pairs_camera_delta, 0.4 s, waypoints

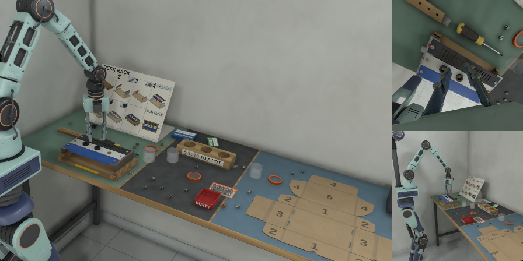R -421 21 1761, -9 89 45, 93 -8 35, 40. Base. Camera 962, 9 -89 -45

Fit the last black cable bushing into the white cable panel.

position x=-38 y=-67 z=+125 rotation rx=+0.2 ry=-1.1 rz=-0.4 grip=-3 | base forward=+0 left=+0 turn_left=+0.0
